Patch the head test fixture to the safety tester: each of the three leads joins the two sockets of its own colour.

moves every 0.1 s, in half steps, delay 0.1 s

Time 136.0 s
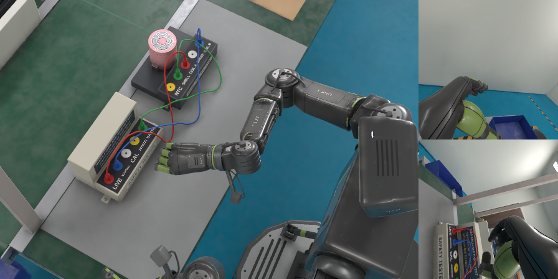C565 R483834394449572548414464463010t517529607i518565608m507543574r490541566l478540559e560831447 L454770296420551532542508591096t515512623i521394624m504394625r487393622l472396602e533773239

hold
hold
hold
hold
hold
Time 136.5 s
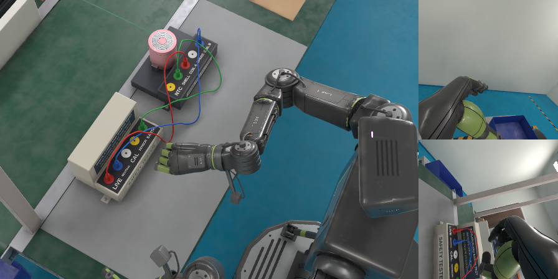C565 R484834394449572548414464463010t517529607i518565608m507543574r490541566l478540559e560831447 L454770296420552532542508591096t515512623i521394624m504394625r487393622l472396602e533773239

hold
hold
hold
hold
hold
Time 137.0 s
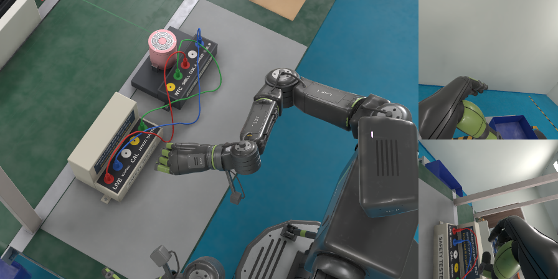C565 R483834394449572548414464463010t517529607i518565608m507543574r490541566l478540559e560831447 L454770296420552532542508591096t515512623i521394624m504394625r487393622l472396602e533773239

done
